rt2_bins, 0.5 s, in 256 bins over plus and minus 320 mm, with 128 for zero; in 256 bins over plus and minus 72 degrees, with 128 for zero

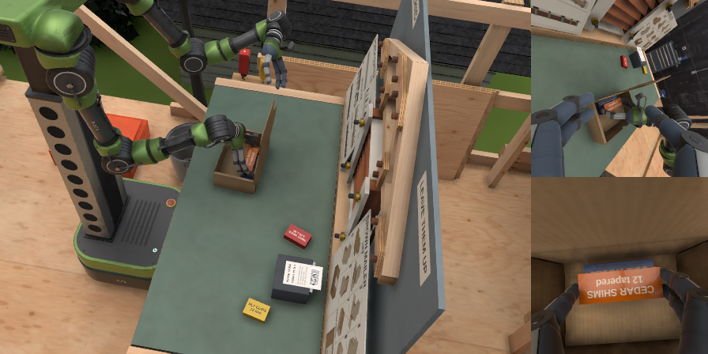R 549 -43 69, 41 -3 -91, -7 -100 0, 105, tips 0 -61 146, 12 61 147, -12 61 146. L 598 142 280, 24 -80 -55, -43 -60 68, 69, tips 0 44 146, 12 -43 146, -12 -42 146. Base. Camera 703 -1162 1472, -5 60 -80, 98 16 6

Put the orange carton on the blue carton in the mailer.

0 128 128 128 128 128 128 23 128 123 127 128 133 128 128 132 128 128 128 128 128 128 128 114 128 128 128 128 128 128 128 128 128 128 128 128
